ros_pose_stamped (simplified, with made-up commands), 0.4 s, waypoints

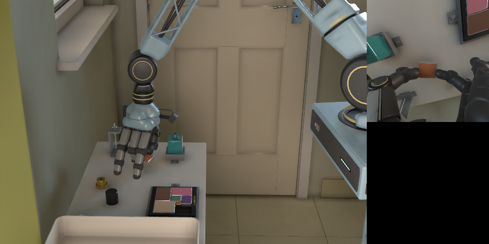R 612 -264 45, 2 2 -100, 47 88 3, 33, tips 0 -30 158, 30 106 170, 0 27 160, -30 106 170. Camera 617 1186 796, -8 -91 -40, -100 9 -1
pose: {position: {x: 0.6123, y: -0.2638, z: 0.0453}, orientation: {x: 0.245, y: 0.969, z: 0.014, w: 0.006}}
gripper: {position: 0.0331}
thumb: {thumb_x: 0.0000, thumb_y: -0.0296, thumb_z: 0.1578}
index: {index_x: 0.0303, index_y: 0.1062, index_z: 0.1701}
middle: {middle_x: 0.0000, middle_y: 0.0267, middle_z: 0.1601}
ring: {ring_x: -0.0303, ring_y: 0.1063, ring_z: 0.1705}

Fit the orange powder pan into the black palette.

pose: {position: {x: 0.5741, y: -0.1638, z: 0.0468}, orientation: {x: 0.481, y: 0.877, z: 0.012, w: 0.008}}
gripper: {position: 0.0184}
thumb: {thumb_x: 0.0000, thumb_y: -0.0271, thumb_z: 0.1568}
index: {index_x: 0.0303, index_y: 0.1059, index_z: 0.1704}
middle: {middle_x: 0.0000, middle_y: 0.0227, middle_z: 0.1587}
ring: {ring_x: -0.0303, ring_y: 0.1055, ring_z: 0.1711}
